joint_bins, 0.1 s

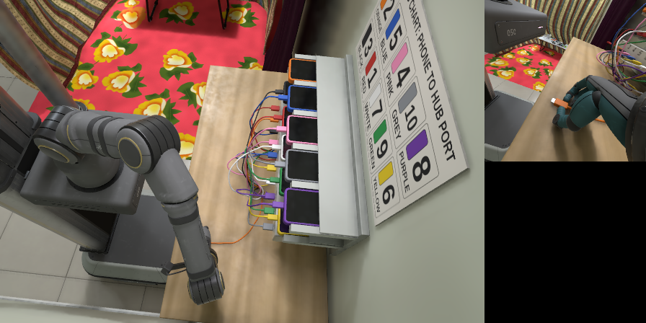R joints 11 58 -34 92 -132 -89 41, 337 -144 -2, -41 10 -91, 18 98 3, 5, tips 15 26 91, 15 52 92, 6 36 62. Torso joints 528. Base. Camera 459 -325 832, -1 46 -89, 99 10 4

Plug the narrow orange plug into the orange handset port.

127 126 128 129 128 128 128 4 128 128 128 128 127 128 128 128 128 128 128 128 128
